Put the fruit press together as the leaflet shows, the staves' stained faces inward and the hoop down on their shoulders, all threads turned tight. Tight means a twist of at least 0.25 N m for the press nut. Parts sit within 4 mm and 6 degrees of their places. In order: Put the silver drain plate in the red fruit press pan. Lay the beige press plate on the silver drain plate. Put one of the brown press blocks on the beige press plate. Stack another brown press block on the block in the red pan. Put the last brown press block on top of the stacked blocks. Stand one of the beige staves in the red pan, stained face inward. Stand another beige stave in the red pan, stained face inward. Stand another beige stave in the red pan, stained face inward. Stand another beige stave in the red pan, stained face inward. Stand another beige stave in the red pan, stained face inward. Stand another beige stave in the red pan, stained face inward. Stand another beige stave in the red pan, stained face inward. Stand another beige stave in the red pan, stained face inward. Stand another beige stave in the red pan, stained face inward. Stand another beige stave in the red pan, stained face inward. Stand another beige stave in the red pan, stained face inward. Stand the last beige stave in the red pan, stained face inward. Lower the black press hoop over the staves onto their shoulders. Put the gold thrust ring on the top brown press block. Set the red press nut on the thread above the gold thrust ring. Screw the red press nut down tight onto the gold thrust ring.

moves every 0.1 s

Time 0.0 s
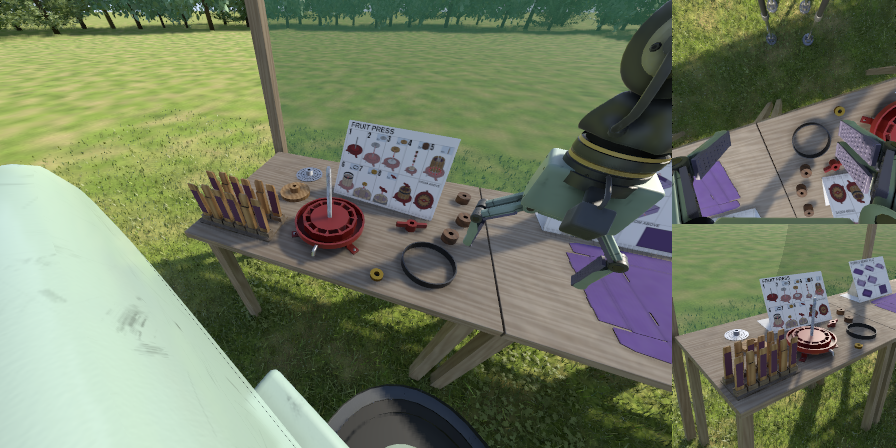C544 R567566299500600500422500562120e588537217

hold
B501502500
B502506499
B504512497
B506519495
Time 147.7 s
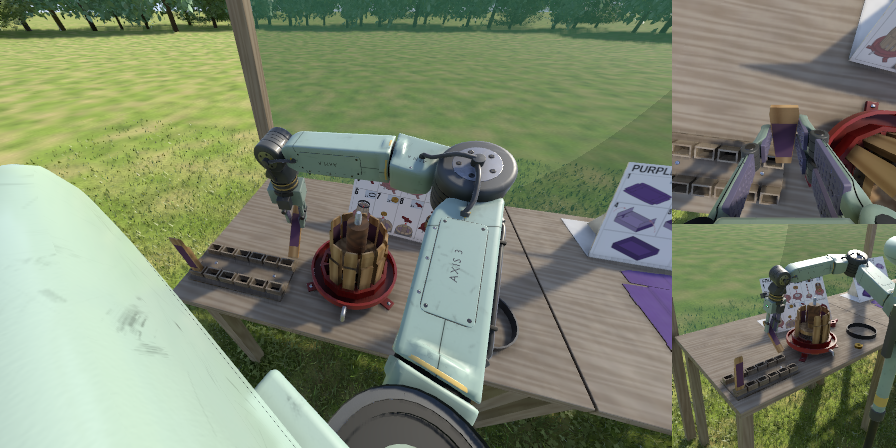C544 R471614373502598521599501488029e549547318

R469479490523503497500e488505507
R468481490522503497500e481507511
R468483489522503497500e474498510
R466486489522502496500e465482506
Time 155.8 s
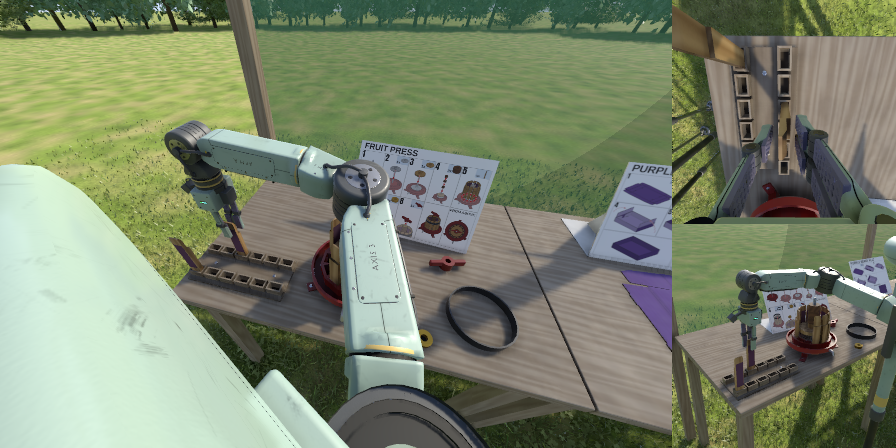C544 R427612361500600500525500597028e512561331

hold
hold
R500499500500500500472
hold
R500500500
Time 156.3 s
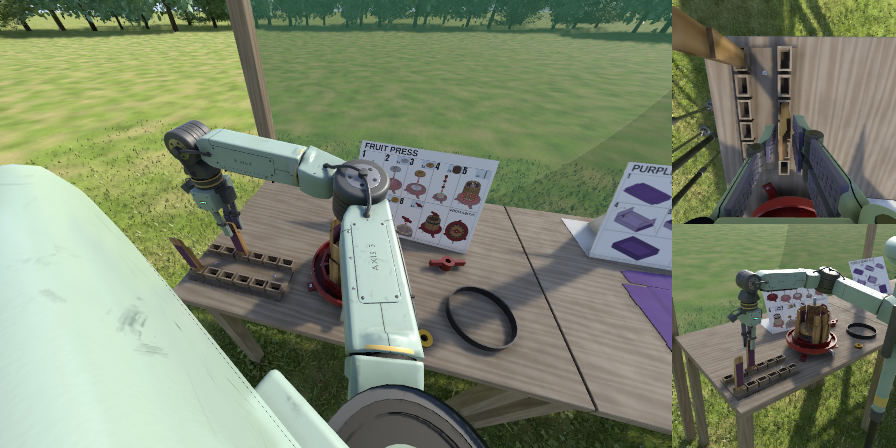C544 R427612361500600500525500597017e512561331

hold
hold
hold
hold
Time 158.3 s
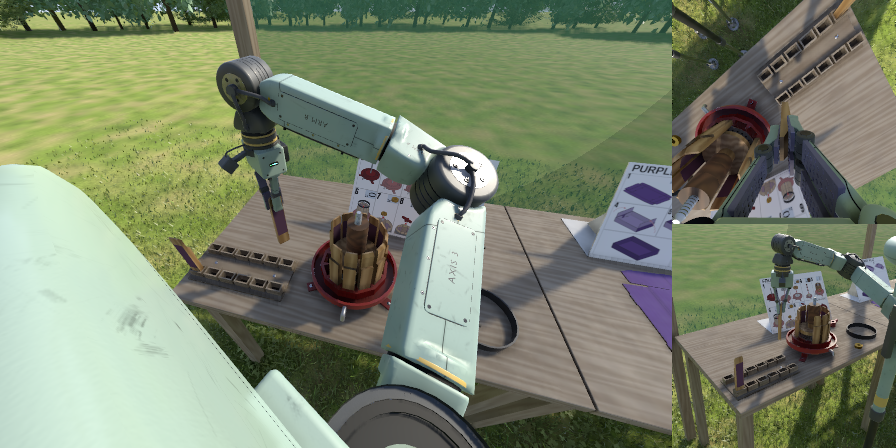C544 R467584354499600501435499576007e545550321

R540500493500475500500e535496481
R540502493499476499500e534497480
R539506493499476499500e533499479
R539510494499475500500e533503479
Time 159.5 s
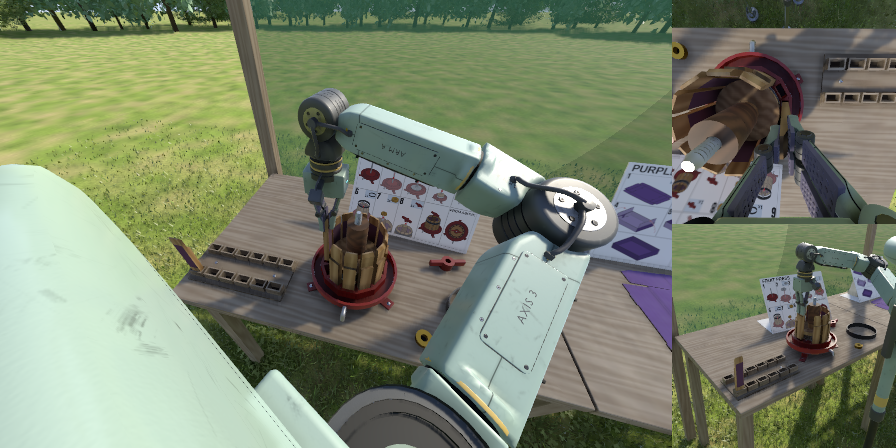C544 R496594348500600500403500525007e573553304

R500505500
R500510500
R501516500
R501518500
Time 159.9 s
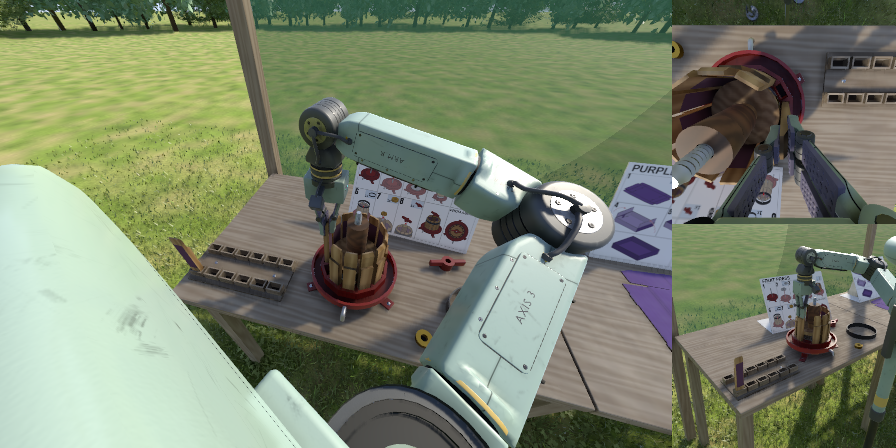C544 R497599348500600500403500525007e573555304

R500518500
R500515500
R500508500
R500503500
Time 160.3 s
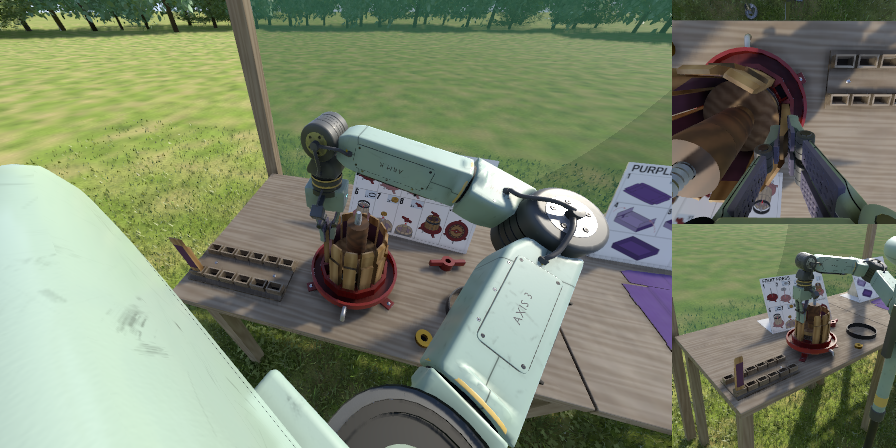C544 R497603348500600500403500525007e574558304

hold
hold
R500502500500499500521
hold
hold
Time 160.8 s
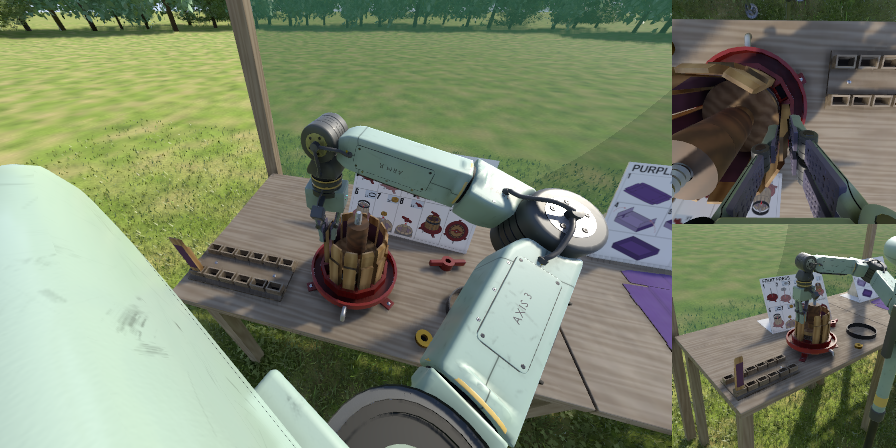C544 R497604348500600500403500524016e574558304

hold
hold
hold
R500493500500501500500
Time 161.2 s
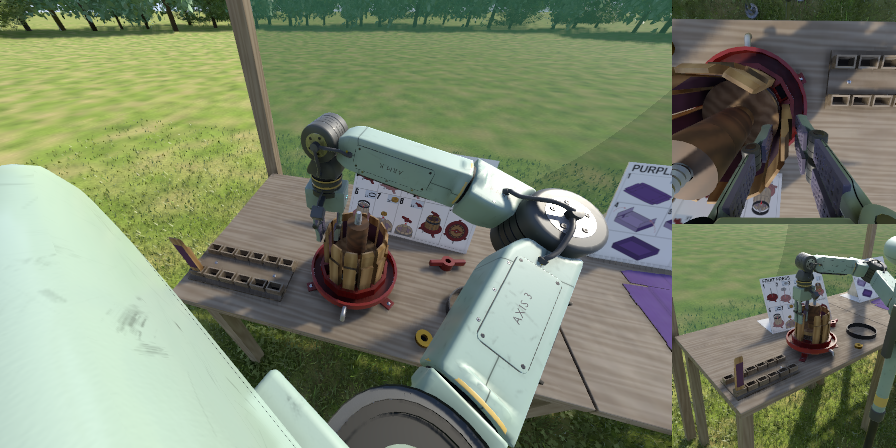C544 R497604348500600500403500524028e574558304

R500479499500503500500
R498463496500506500500
R496451492500512500500
R491447488500516500500
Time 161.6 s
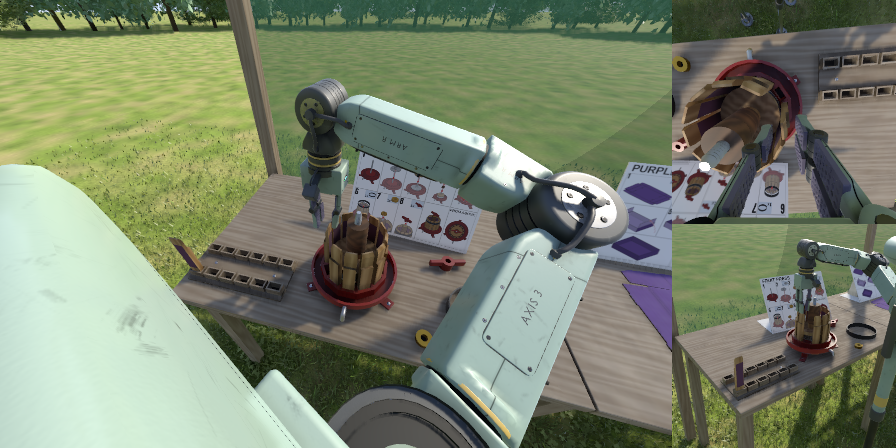C544 R496591347500600501406500533028e572550303

R486448484499518500500
R478452480499519500500
R469457477500520500500
R460465477500520500500e470475508
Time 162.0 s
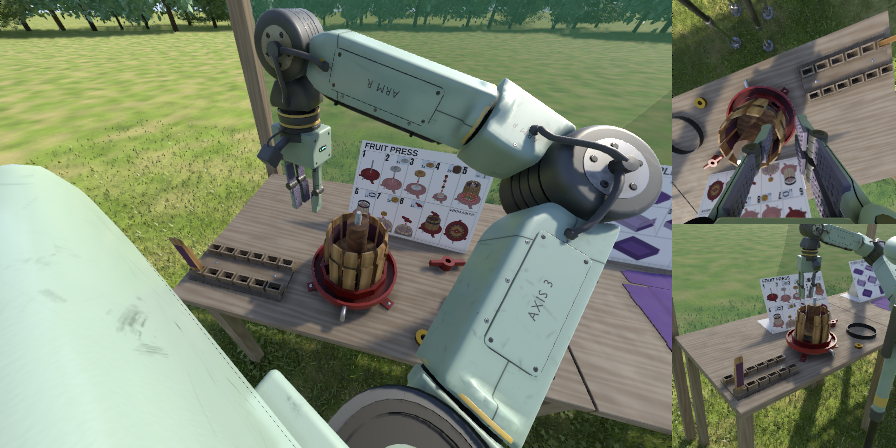C544 R485569338500600501420500559028e565536301

R453476480500520500500e465489520
R447485483499520500500e459495525
R445493486499520500500e455499526
R443499490500520500500e453498523
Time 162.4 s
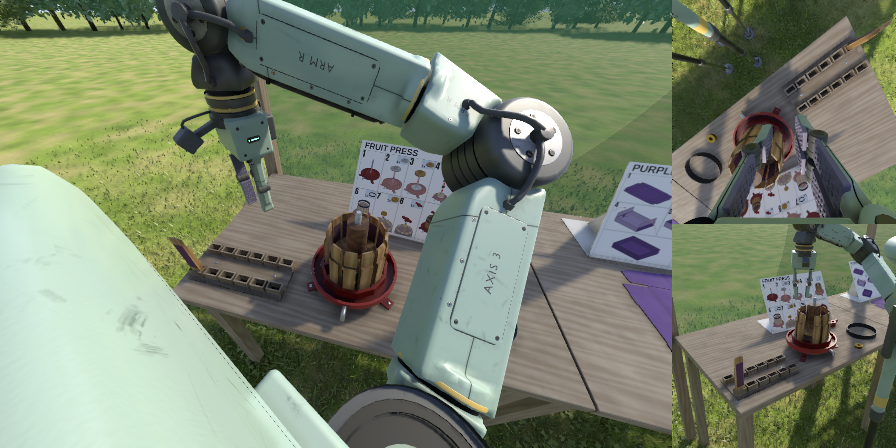C544 R467563332500600500437500577028e549532310

R442505494500520501500e451502523
R442509497500520501500e451503519
R443513500500520501500e449510520
R443516504501520500500e449509515
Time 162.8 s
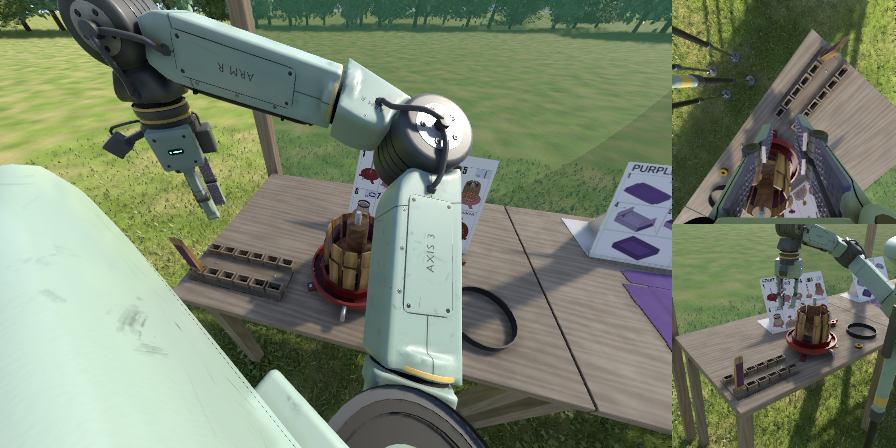C544 R440567330500600499464501593028e528533318

R445519507500519500500
R447522510500519501500
R449524513501520501500
R451527517501520501500
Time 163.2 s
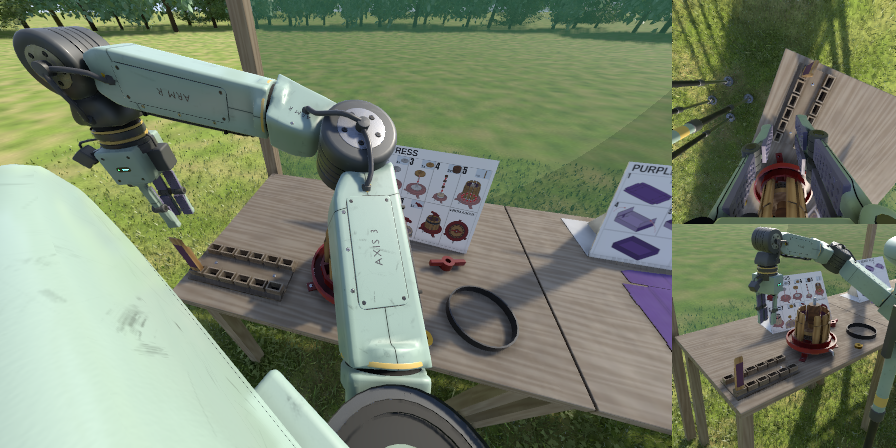C544 R418575334501600499491501600028e507536321

R453529520501520501500
R456534522501520501500
R461539524501519501500
R471542522501515501500
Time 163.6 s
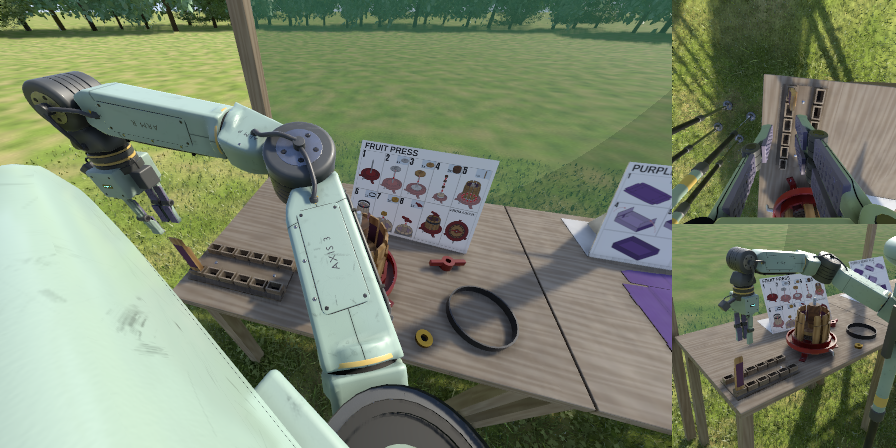C544 R403587342500600499515501599028e489542321

R481545518501510501500
R490543512501506501500
R497538507
R500530503
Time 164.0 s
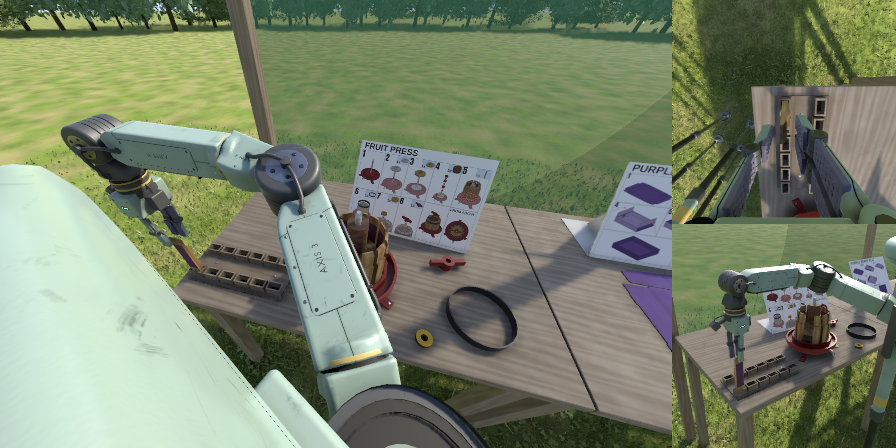C544 R397606347500600500525500597028e484551323

R501524501
R500515500
R501508500
hold
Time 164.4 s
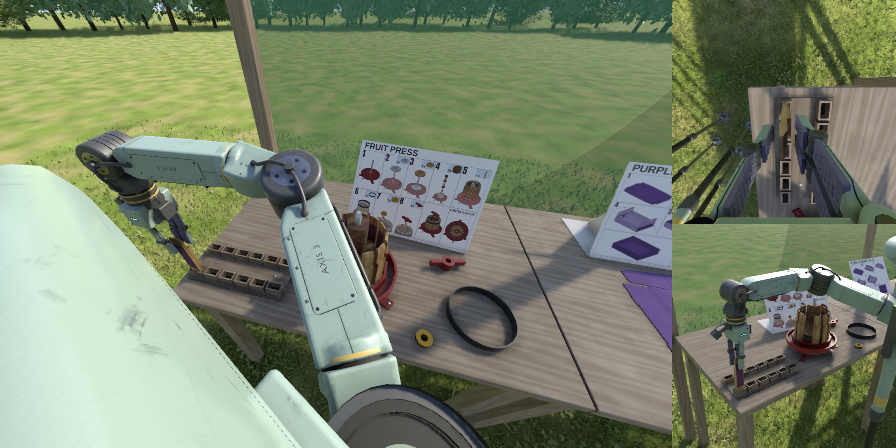C544 R397611347500600500525500597028e485554325

hold
hold
R500500500500500500472
hold
hold
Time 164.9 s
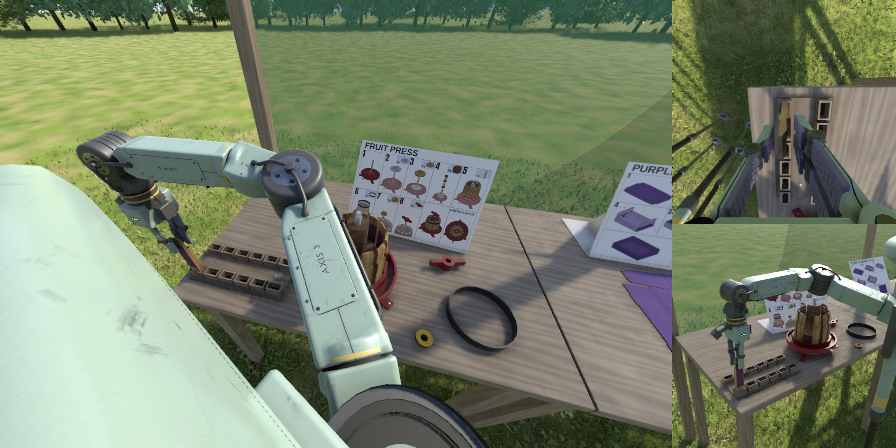C544 R397611347500600500525500597022e485554325

hold
hold
hold
hold
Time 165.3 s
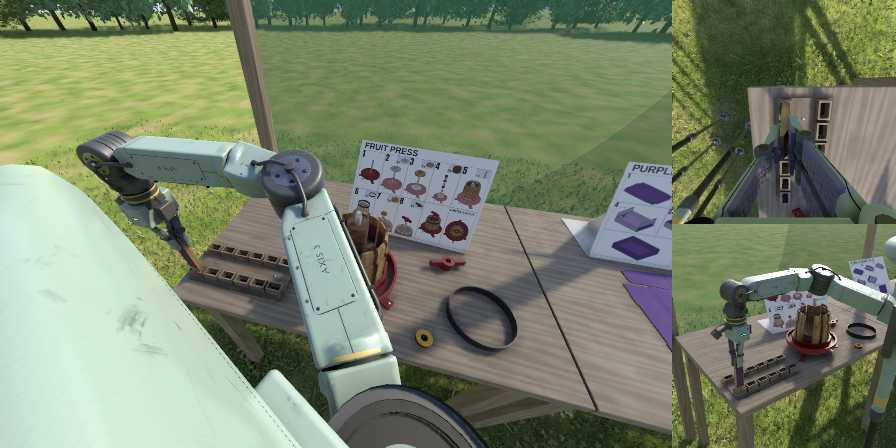C544 R397611347500600500525500597007e485554325

hold
R500493500
R500482500
R503472500500498500500
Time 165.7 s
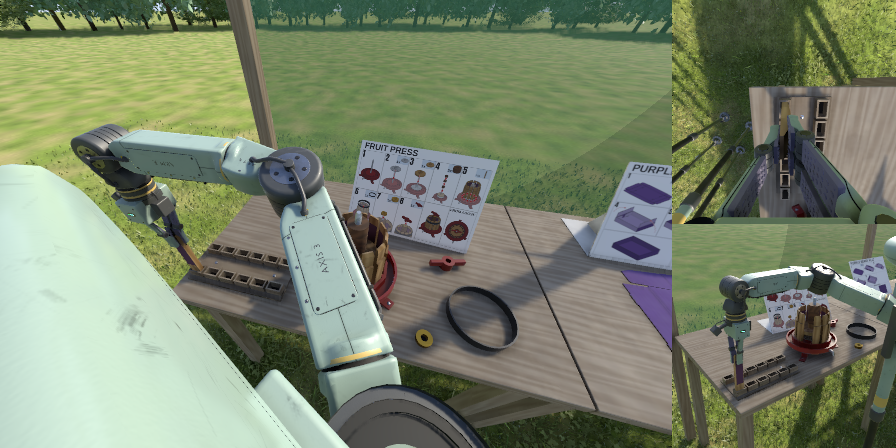C544 R397607347500600500525500597007e485552324

R509466499500494500500
R517466498500488500500
R525469497500482500500
R531474497500478500500
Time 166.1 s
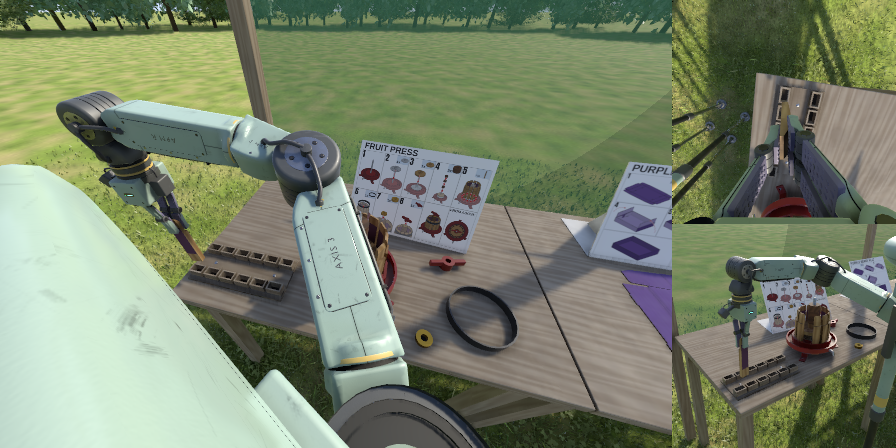C544 R405593346499600500506500600007e491546323

R534479497499477499500
R535482497499477499500
R537484496499476499500
R538486497500476500500
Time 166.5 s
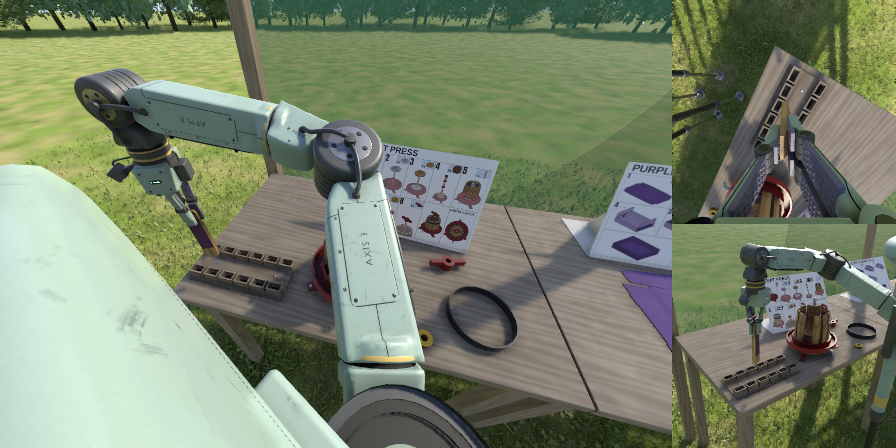C544 R420586344499600500473500596007e505543324

R539488497500476500500
R539489498500476500500
R539491498499477499500
R539492498499477499500
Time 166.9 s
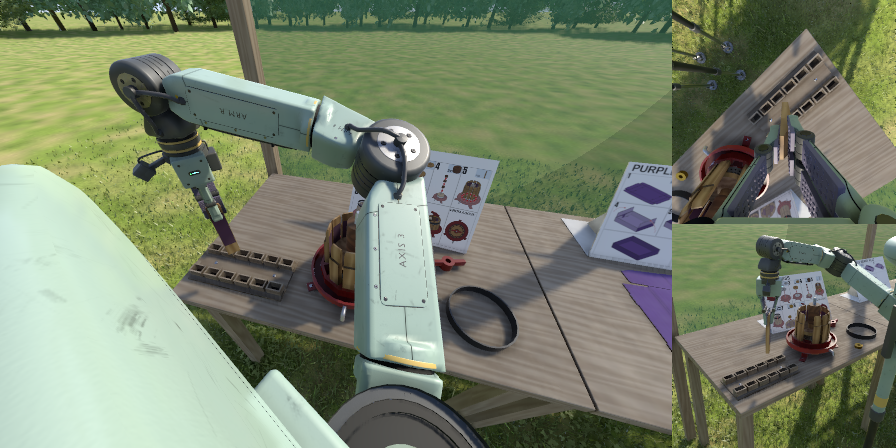C544 R436582343499600500442500582007e520542324

R539494497499477499500
R539495497500477499500
R540496498500476500500
R540497498499476500500
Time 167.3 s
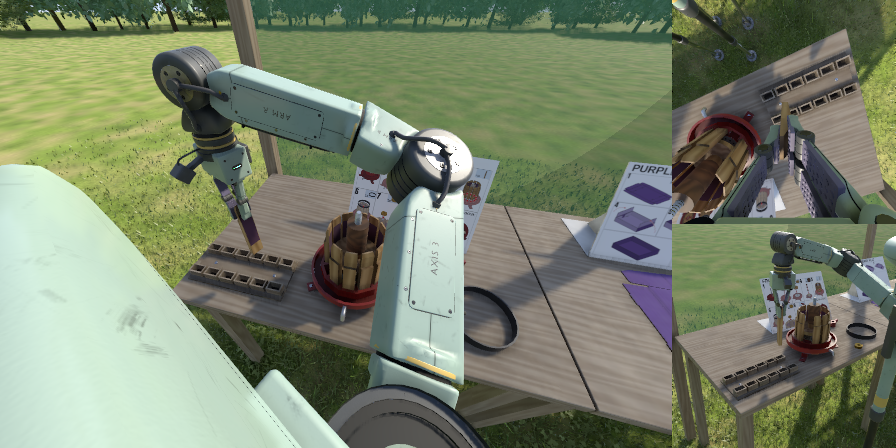C544 R452580342499600500418499558007e535545323

R540499498499477499500
R539501497499477499500e534500487
R540502497500476499500e536499484
R540503497500477500500e535501483
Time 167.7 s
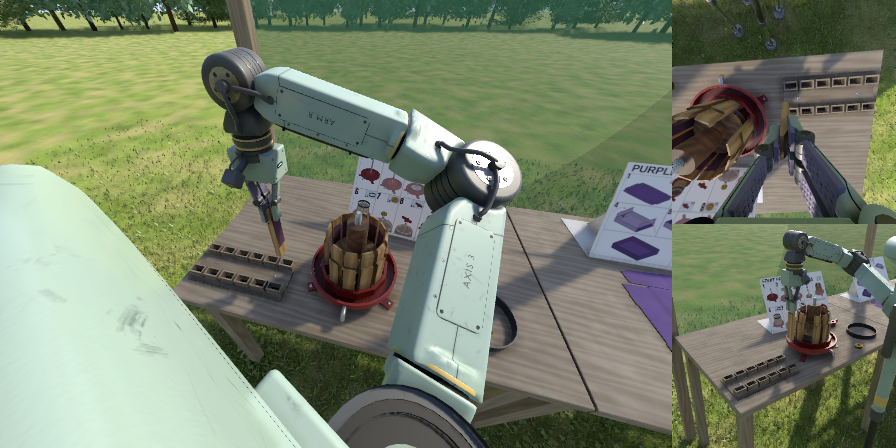C544 R469580341500600500404500528007e549547318

R540506497500476500500e535502481
R539509497499477500500e533507482
R539511497499476499500e533505479
R537514497500477499500e531505478
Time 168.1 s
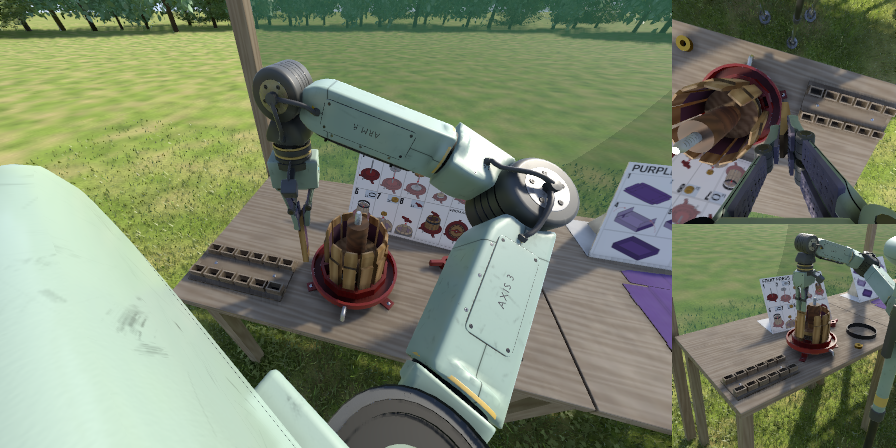C544 R485584340500600499400500495007e564549310

R536518497500478499500e531502475
R531521498500482500500e526504478
R522521500499489500500e519507485
R512516500500495500500
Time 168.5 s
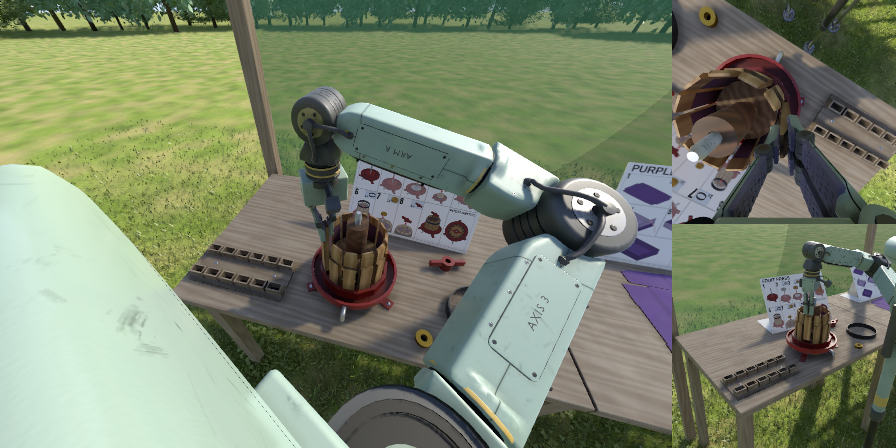C544 R495592339500600499403500475007e574552301

hold
hold
hold
R500500500
R501503501
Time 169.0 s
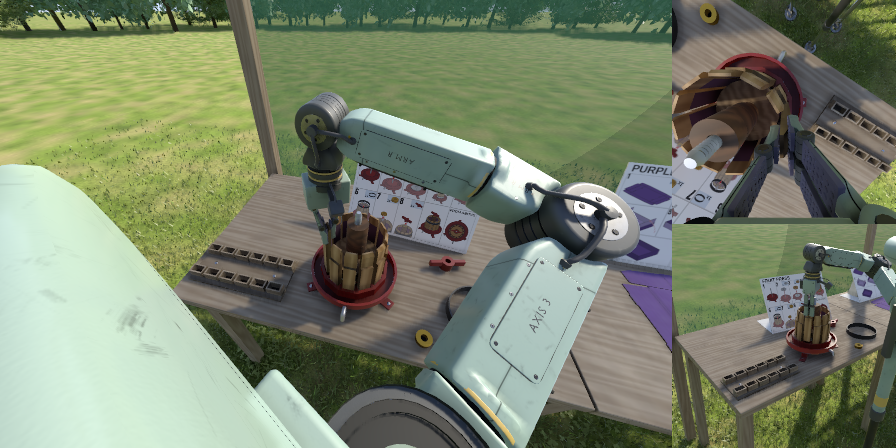C544 R496594339500600500404500473007e576553301

R501508501
R501513501499499500500
R501517500
R500518500
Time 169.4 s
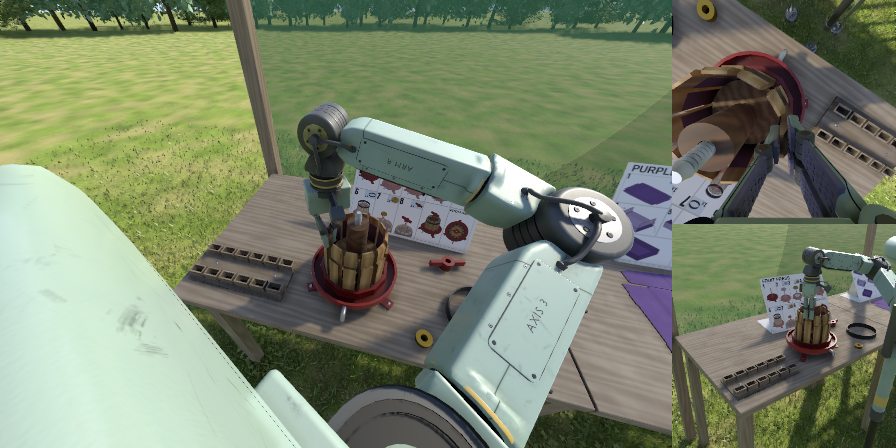C544 R497598339500600499404500472007e576555301

R500517500
R500512500
hold
hold
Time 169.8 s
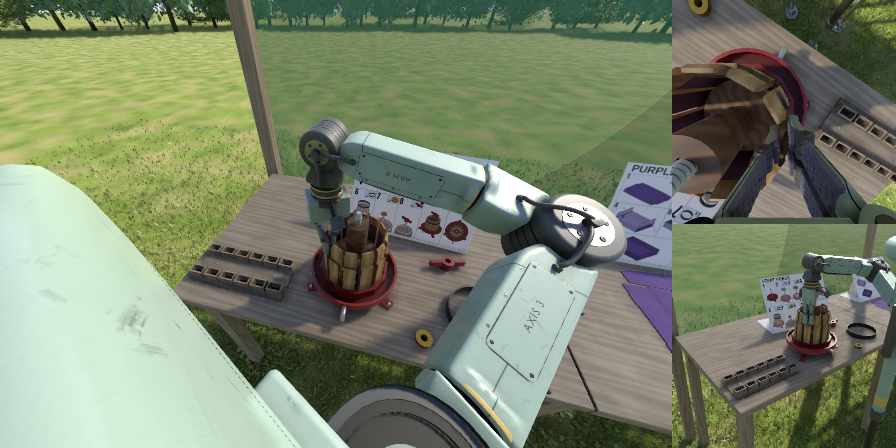C544 R497603339500600499404500472007e577558301

R500502500
hold
R500502500500500500530
hold
hold
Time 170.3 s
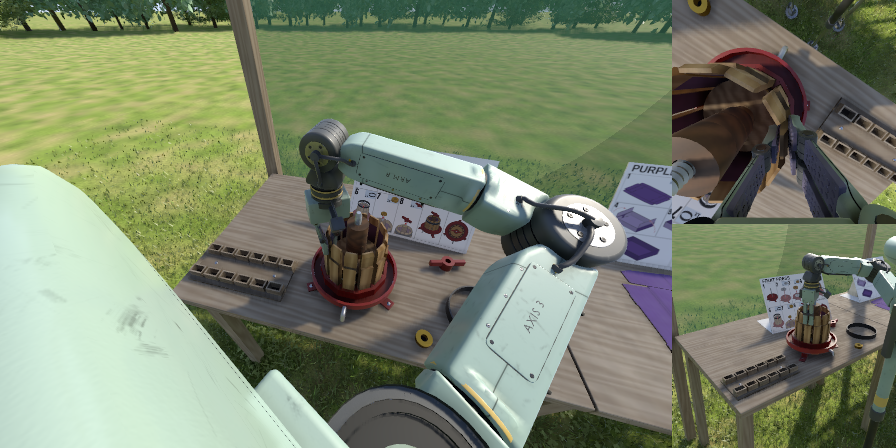C544 R497604339500600499404500472011e577558301

hold
hold
hold
hold
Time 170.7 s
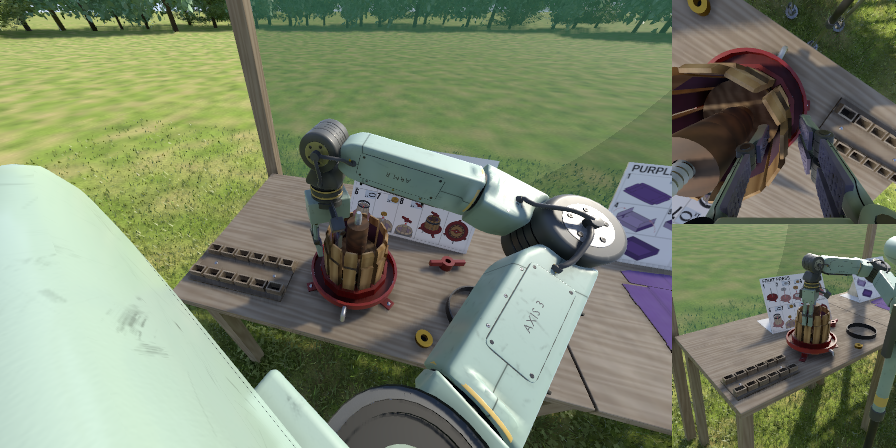C544 R497604339500600499404500472037e577558301

hold
R500493498
R501481495
R506470488
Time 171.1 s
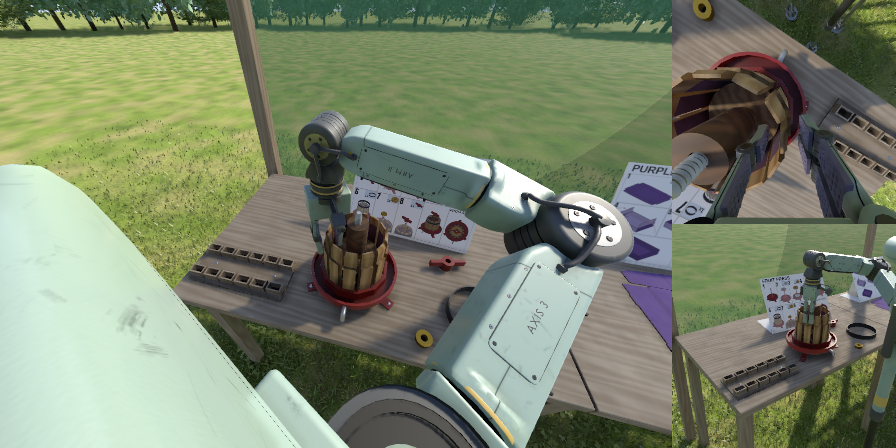C544 R497600338500600499404500472037e577556300

R513466477
R524468468e519486469
R533477466e525482454
R542487468499503500500e529489446
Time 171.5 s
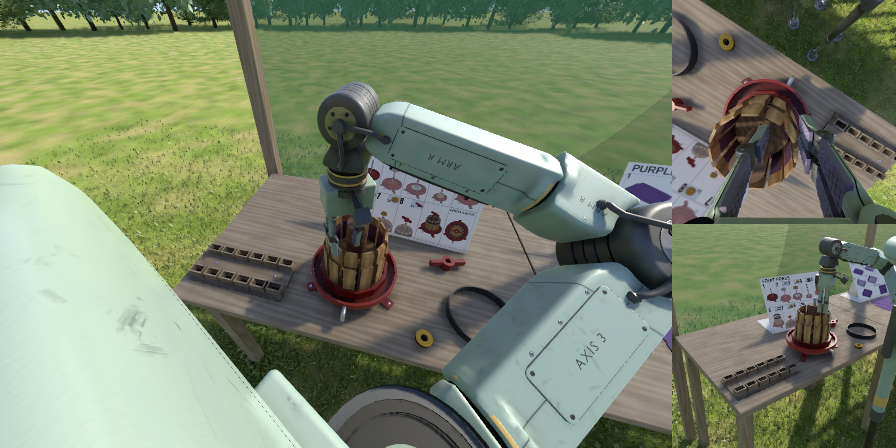C544 R508587326500600500404500473037e584550288

R547495473499506500500e529501445
R552502478499510500500e526500438
R553506484499512500500e521502440
R555509488500514499500e518506442
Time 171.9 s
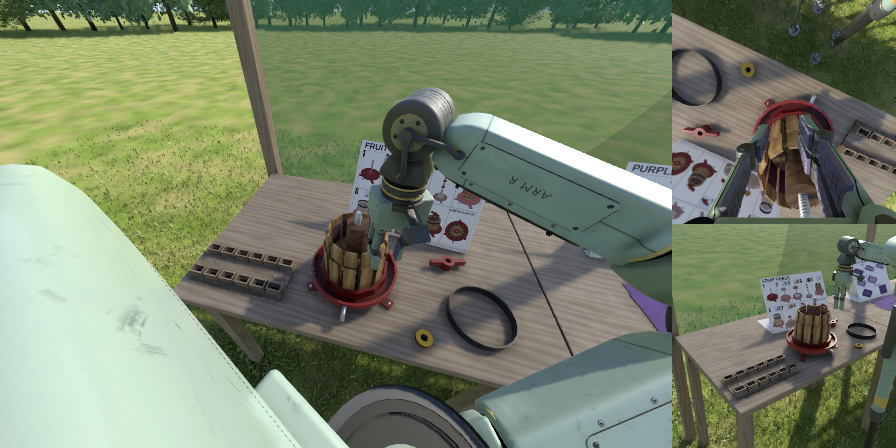C544 R529588317499600500401499487037e594550264

R555512491500515499500e512503442
R555515493499515500500e507502446
R555516494499515500500
R554517496500515499500e504513462
